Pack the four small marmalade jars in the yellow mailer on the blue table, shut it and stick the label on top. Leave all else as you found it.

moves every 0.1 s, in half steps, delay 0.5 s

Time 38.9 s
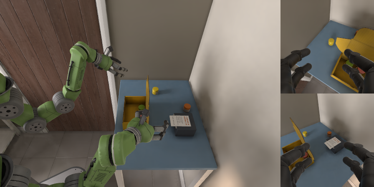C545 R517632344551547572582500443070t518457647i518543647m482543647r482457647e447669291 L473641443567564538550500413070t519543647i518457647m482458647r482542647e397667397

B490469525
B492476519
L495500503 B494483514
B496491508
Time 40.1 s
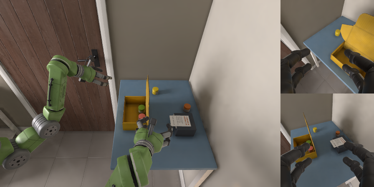C545 R519632339533547582593500463070t518457647i518543647m482543647r482457647e463669270 L453641424556564553569500427070t519543647i518457647m482458647r482542647e390667361

R500500500 B512444559
B514440563
B514438565
B514436566
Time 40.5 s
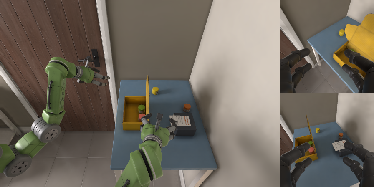C545 R522632344526547584596500470070t518457647i518543647m482543647r482457647e474669271 L450642423552564557574500433070t519543647i518457647m482458647r482542647e393667354

B514435567
B514437565
B513440562
B512444559
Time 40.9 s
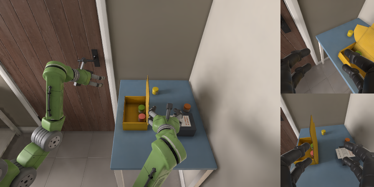C545 R529632356509547588599500490070t518457647i518543647m482543647r482457647e494669275 L443641420540564566586500449070t519543647i518457647m482458647r482542647e399667343

B511448554
B510454548
B508461541
B506468533
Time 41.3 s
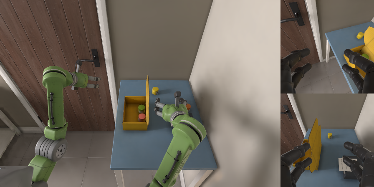C545 R535632370491547588600500510070t518457647i518543647m482543647r482457647e516669284 L437641416525564572594500467070t519543647i518457647m482458647r482542647e409667332

B504476525
B503485516
B501493507
hold
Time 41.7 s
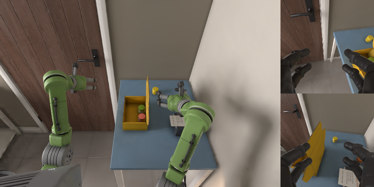C545 R536632383477547585597500526070t518457647i518543647m482543647r482457647e532669295 L432641412513564576599500483070t519543647i518457647m482458647r482542647e419667324

hold
hold
hold
hold
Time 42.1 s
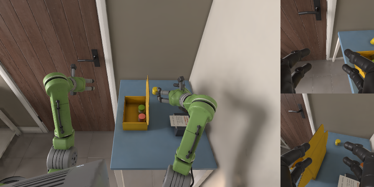C545 R536632389470547583594500534070t518457647i518543647m482543647r482457647e538669301 L430641409507564576600500491070t519543647i518457647m482458647r482542647e424667321

R517520509495506498500
R533542523489514497500e502510512
R545558532484520495500e503516519 Le498502501
R553568537481524495500
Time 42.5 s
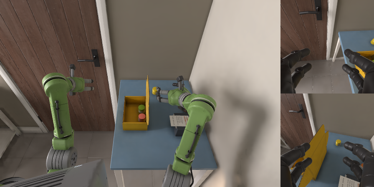C545 R535632389470547583594500534070t518457647i518543647m482543647r482457647e539669301 L429641409507564576600500491070t519543647i518457647m482458647r482542647e424667321

R558572539481524495500
R559574540482524496500
R559574540480526497500
R559572540480526497500
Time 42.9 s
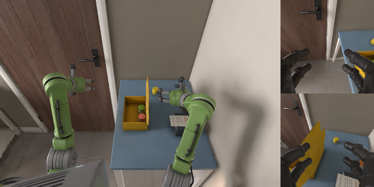C545 R539637392474551582596500529070t518457647i518543647m482543647r482457647e539670302 L430641409507564576600500491070t519543647i518457647m482458647r482542647e424667321

R559572540481524499500
R557572541481524499500
R559574540481526499500
R556572540482526501500
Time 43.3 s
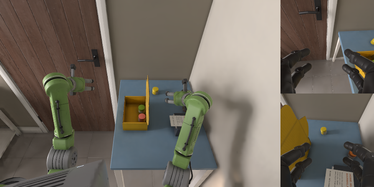C545 R552653401490563577599501513070t518457647i518543647m482543647r482457647e540672306 L430641409507564576600500491070t519543647i518457647m482458647r482542647e424667321

R555570538482524501500
R553564537485522502500
R542550530489518501500
R530534518491514500500
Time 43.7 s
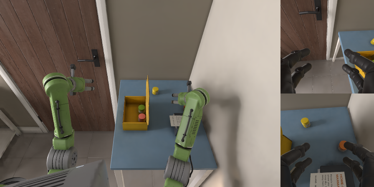C545 R565670410503575566600501495070t518457647i518543647m482543647r482457647e542671312 L430641409507564576600500491070t519543647i518457647m482458647r482542647e424667321

R516516507
hold
hold
hold
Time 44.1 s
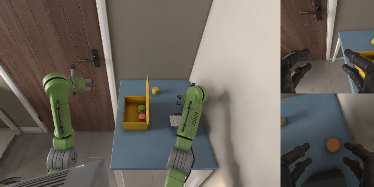C545 R578686419512584554597501477070t518457647i518543647m482543647r482457647e545667321 L430641409507564576600500491070t519543647i518457647m482458647r482542647e424667321

hold
hold
hold
R498498501
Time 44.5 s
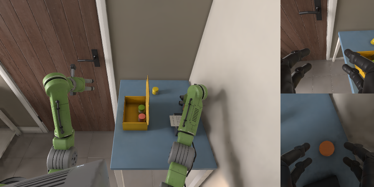C545 R582691422515586549596500472070t518457647i518543647m482543647r482457647e547665324 L430641409507564576600500491070t519543647i518457647m482458647r482542647e424667321

hold
hold
hold
R500514500t500505500i500495500m500495500r500505500
R501528502501500502500
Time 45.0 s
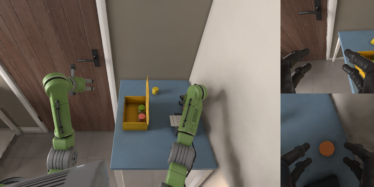C545 R582691422515586549596500471070t518457647i518543647m482543647r482457647e546665324 L430641409507564576600500491070t519543647i518457647m482458647r482542647e424667321

R502532503t500505500i500495500m500495500r500505500
R501530506t500505500i500495500m500495500r500505500
R501530506t500505500i500495500m500495500r500505500
R501528506t500505500i500495500m500495500r500505500
R501526506t500505500i500495500m500495500r500505500
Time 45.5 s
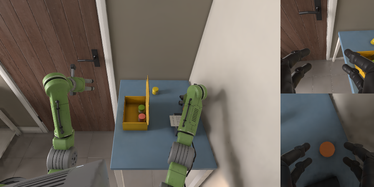C545 R582692422515586549596500472068t518458647i518542647m482542647r482458647e546666324 L430641409507564576600500491070t519543647i518457647m482458647r482542647e424667321

R501522506t500506500i500495500m500495500r500505500
R501512502t500506500i500495500m500495500r500505500
R499504498t500506500i500495500m500495500r500505500
Rt500506500i500494500m500494500r500506500
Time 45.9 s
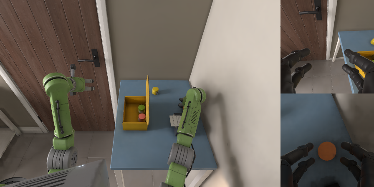C545 R583699424514586549596501471056t518464647i518536647m482536647r482464647e547668324 L430641409507564576600500491070t519543647i518457647m482458647r482542647e424667321

Rt500506500i500494500m500494500r500506500
Rt500506500i500494500m500494500r500506500
Rt500501500i500494500m500499500r500502500
Rt500505498i500495498m500494498r500506498
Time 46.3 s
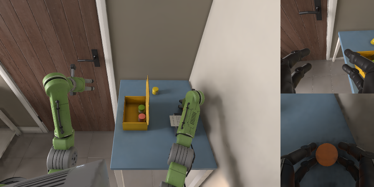C545 R583704426514586550596501472042t518472647i518530647m482530647r482470647e547670325 L430641409507564576600500491070t519543647i518457647m482458647r482542647e424667321

Rt500511496i500486495m500484495r500515495
R499494498t500518493i500478491m500475491r500524491
R499476498t500518493i500476490m500473490r500526490
R495454496m500474489
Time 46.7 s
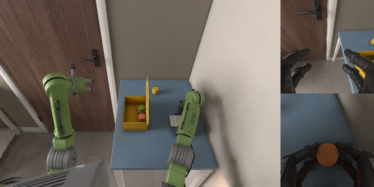C545 R583705425514586550596501472030t518478647i518524647m482525647r482476647e547670324 L430641409507564576600500491070t519543647i518457647m482458647r482542647e424667321

R475438480500496500500
R455432463500490500500m500474489
R440428453500484500500m500474490
R435424449500484500500
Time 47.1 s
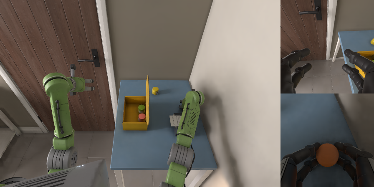C545 R583705425514586550596501471025t519480646i518521646m482524647r482477647e547670325 L430641409507564576600500491070t519543647i518457647m482458647r482542647e424667321

R436426451498484501500
R440432453498484501500
R452444463498486501500
R467458473498490501500
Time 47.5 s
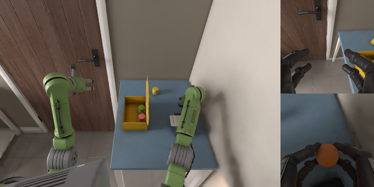C545 R578693422513585550597501475024t519481646i518520646m482523646r482478646e545667323 L430641409507564576600500491070t519543647i518457647m482458647r482542647e424667321

R482478485
R494492494
R499498498
hold
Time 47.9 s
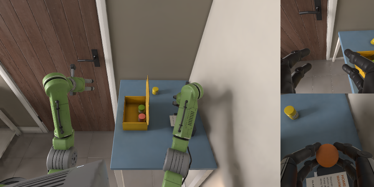C545 R565678411507585552599500486024t519481646i518520646m482523646r482478646e540665317 L430641409507564576600500491070t519543647i518457647m482458647r482542647e424667321

B500501499
B499507494
B498518483
Ri501478492r501526489 B497532471
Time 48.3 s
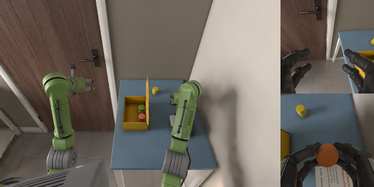C545 R560672408504585552600500491024t519481646i518520646m482523646r482478646e538663315 L430641409507564576600500491070t519543647i518457647m482458647r482542647e424667321

B496543461
B495552454
B495558448
B495560445
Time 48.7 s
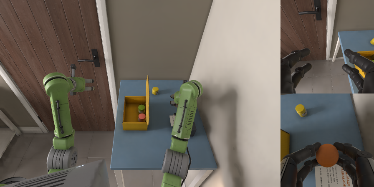C545 R561673407504586552600501490024t519481646i518520646m482523646r482478646e538663315 L430641410507564576600500490070t519543647i518457647m482458647r482542647e424667321

B495559445
B495555449
B496549455
B496540464
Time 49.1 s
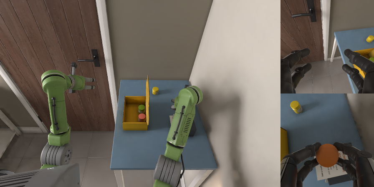C545 R561672398509586551598501481024t519481646i518520646m482523646r482478646e527663307 L431641413514564575598500481070t519543647i518457647m482458647r482542647e414667326

B497528474
B498515486
B500506495
B501505496
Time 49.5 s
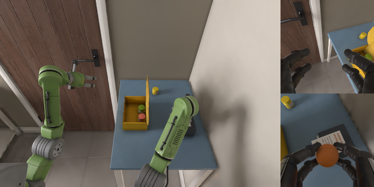C545 R558672382518586549594500465024t519481646i518520646m482523646r482478646e511663298 L432641418527564572594500465070t519543647i518457647m482458647r482542647e403667335

B502510491
B503517485
B504524480
B505530475
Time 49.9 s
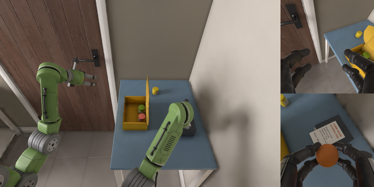C545 R555672373523585547590500456024t519481646i518520646m482523646r482478646e503663294 L433642421534564569590500456070t519543647i518457647m482458647r482542647e398667340

B506534470
B507539465
Rt499516494i501478492m501474489r501526489 B508544461
B509548458
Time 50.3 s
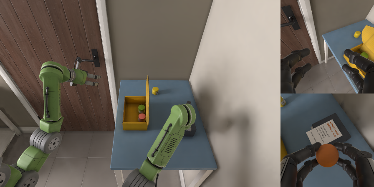C545 R557673371523586546588501453024t519481646i518520646m482523646r482478646e500663294 L437641422535564568589500454070t519543647i518457647m482458647r482542647e397667343

Ri501478492m501474490r501526489 B510552454
Ri501478492m501474490r501526489 B510556451
Ri501478492m501474490r501526489 B511560448
Ri501478492m501474490r501526489 B512563444
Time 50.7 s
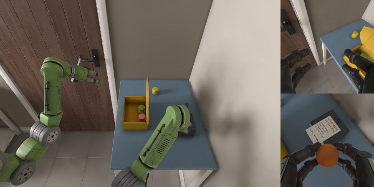C545 R554672367528586544584501446024t519481646i518520646m482523646r482478646e491663295 L439641429541564565584500446070t519543647i518457647m482458647r482542647e393667353

Ri501478492m501474490r501526489 B513565442
Ri501478492m501474490r501526489 B514567442
Ri501478492m501474490r501526489 B514569440
Ri501478492m501474490r501526489 B514569439
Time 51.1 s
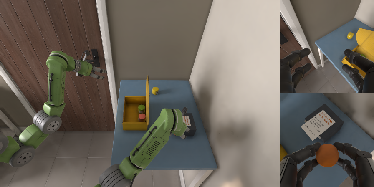C545 R551672362533586540577501436024t519481646i518520646m482523646r482478646e478663298 L444641437549564559577500436070t519543647i518457647m482458647r482542647e389667369

Ri501478492m501474490r501526489 B515570438
Ri501478492m501474490r501526489 B515570438
Rt499515494i501478492m501474490r501526489 B514570439
Ri501478492m501474490r501526489 B513568440
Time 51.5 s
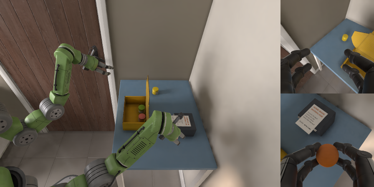C545 R544672354540585533563501422024t519481646i518520646m482523646r482478646e463663305 L454641448559564549563500423070t519543647i518457647m482458647r482542647e387667390

Ri502478492m501474490r501526489 B513566441
Ri502478492m502474489r501526489 B513565443
Ri502478492m502474489r502526489 B513562445
Ri502479492m502474489r502526489 B512559448
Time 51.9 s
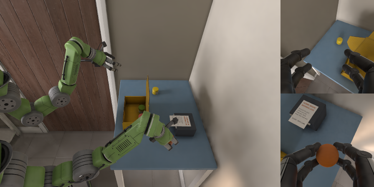C545 R537672348545585525547501412024t519481646i518520646m482523647r482478646e448663315 L466641457567564537548500412070t519543647i518457647m482458647r482542647e389667413

Ri502479492m502474489r502526489 B511556451
Ri502479492m502474489r502526489 B510552454
Ri502478491m502474489r502526488 B509548458
Ri502478491m502474489r502526488 B508543462
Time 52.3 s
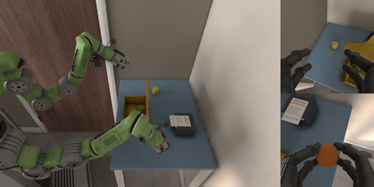C545 R529672343549585516531501405024t519481646i518520646m482523646r482478646e435663326 L479641464573564524531500405070t519543647i518457647m482458647r482542647e395667434

Ri502478491m502474489r502526489 B507539466
Ri502478491m502474489r502525489 B505533471
Ri502478491m502474489r502525489 B504528475
Ri502479491m502474489r502526489 B504522480
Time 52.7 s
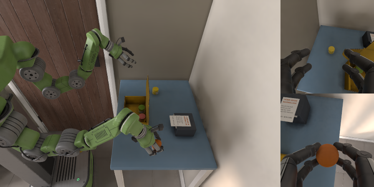C545 R522672341551586509516500401024t519481646i518520646m482523646r482478646e427663338 L491642467576564512516500401070t519543647i518457647m482458647r482542647e404667450

R496498497i502479491m502474489r502526489 B503517486
Ri502479492m502474489r502526489 B502511491
Ri502479492m502474489r502526489
Ri502479492m502474489r502526489
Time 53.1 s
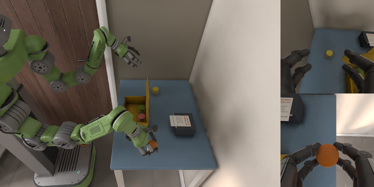C545 R517672339552586503505500400024t519481646i518520646m482523646r482478646e421663347 L499642469577564504506500400070t519543647i518457647m482458647r482542647e410667461

Ri502479492m502474489r502526489
Ri502479492m502474489r502526489
Ri502479492m502474489r502526489
Ri502479492m502474489r502526489
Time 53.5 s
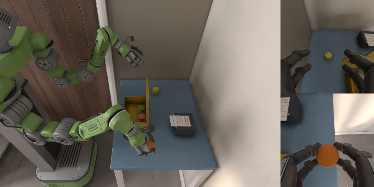C545 R514672339552586501501500400023t519481646i518520646m482523646r482478646e420663351 L503642469577564501501500400070t519543647i518457647m482458647r482542647e414667465

Ri502479492m502474489r502526489
Ri502479492m502474489r502526489
Ri502479492m502474489r502526489
Ri502479492m502474489r502526489
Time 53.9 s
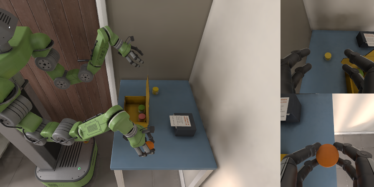C545 R514672338552586501501501400023t519481646i518520646m482523646r482478646e420663351 L503641468577564501501500400070t519543647i518457647m482458647r482542647e414667465

R497498502i502479492m502474489r502526489 L498500501
R488500523i502479492m502474489r502526489 L510522506499504503500
R475504550i502479492m502474489r502526489 L525548509499508507500
R466510574i502479492m502474489r502526489 L540572514501512511500
R458512590500502500500i502479492m502474489r502526489 L551586518501514513500
R458512597i502479492m502474489r502526489 L554592518501516513500
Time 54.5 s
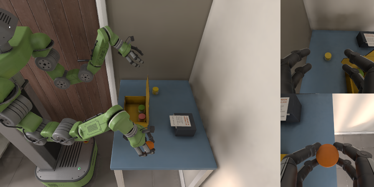C545 R514672338552586501501501400023t519481646i518520646m482523646r482478646e420663351 L503641468577564501501500400070t519543647i518457647m482458647r482542647e414667465

R460512597i502479492m502474489r502526489 L554592518502516512500
R464512600i502479492m502474489r502526489e479518544 L552592512502518512500e514512508
R468514600499502503500i502479492m502474489r502526489 L549594502503520514500
R470516599i502479492m502474489r502526489 L543588490505522518500
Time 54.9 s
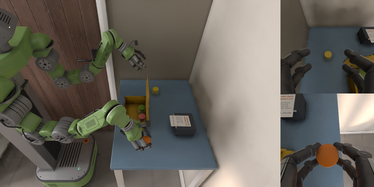C545 R510674348552585501500500400023t519481646i518520646m482523646r482478646e415666356 L508651470573568497495500400070t519543647i518457647m482458647r482542647e415669467

R471516601i502479492m502474489r502526489 L533576482505524518500
R474518597i502479492m502474489r502526489 L521552479505522513500
R474516590i502479492m502474489r502526489 L509530483506518510500
R477514574502502499500i502479492m502474489r502526489 L501510490503510505500
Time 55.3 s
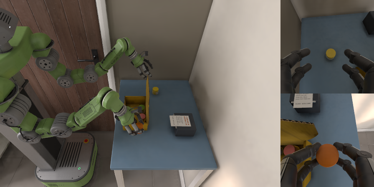C545 R501677369552585500499500400023t519481646i518520646m482523646r482478646e408671366 L520672473564576489483500402070t519543647i518457647m482458647r482542647e420672471

R483510553i502479492m502473489r502526489 L498500497
R490506528i502479492m502473489r502526489
Ri502479492m502473489r502526489
R497498499501498502500i502479492m502473489r502526489
